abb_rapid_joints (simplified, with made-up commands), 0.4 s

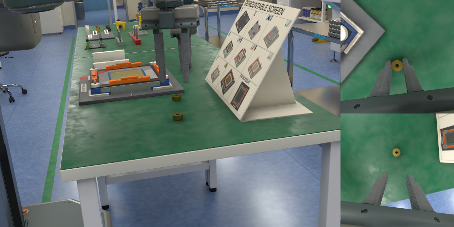R joints 90 76 -88 119 -89 92 -23, 477 -445 130, 0 0 -100, 91 -41 0, 46. L joints 83 29 -94 94 -97 82 26, 629 127 17, 0 0 -100, 63 78 0, 26. Torso joints 662. Base. Camera 299 -1424 385, 15 93 -33, 98 -19 -7
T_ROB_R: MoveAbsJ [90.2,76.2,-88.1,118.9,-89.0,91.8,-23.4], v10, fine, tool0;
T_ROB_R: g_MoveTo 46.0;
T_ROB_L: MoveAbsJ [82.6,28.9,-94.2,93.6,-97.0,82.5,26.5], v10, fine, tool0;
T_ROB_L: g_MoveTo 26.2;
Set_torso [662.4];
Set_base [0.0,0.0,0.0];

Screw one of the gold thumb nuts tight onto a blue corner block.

T_ROB_R: MoveAbsJ [90.1,76.2,-88.2,118.9,-89.2,91.6,-23.4], v10, fine, tool0;
T_ROB_L: MoveAbsJ [88.4,30.1,-90.9,98.8,-91.8,88.3,43.6], v200, fine, tool0;
T_ROB_L: g_MoveTo 0.4;
Set_torso [664.2];
